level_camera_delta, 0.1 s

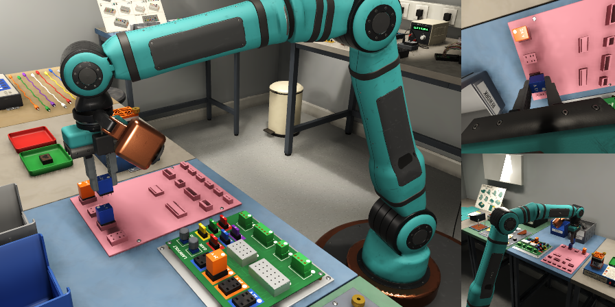R -248 423 723, 0 100 0, 82 0 57, 27. Camera 512, 0 45 89, 100 0 0

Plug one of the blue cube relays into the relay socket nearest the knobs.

R567493453500500500473
